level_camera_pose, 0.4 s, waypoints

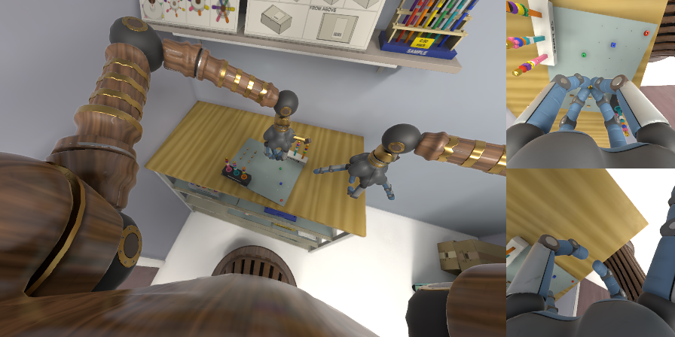R 400 628 317, -1 100 0, -40 0 -92, 18, tips 0 -19 163, 146 0 157, 0 19 163, -146 0 158. L 108 631 476, 1 100 1, 40 1 -92, 7, tips 0 13 179, 14 0 178, 0 -14 178, -14 0 178. Base. Camera 1619, 0 84 54, 100 0 0
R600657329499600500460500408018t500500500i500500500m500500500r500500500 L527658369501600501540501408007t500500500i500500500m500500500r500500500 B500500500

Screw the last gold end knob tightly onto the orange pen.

R600657329500600500460500408018r501500501 L505647360500600501573500432000t500495497i494499497m500507496r506501496
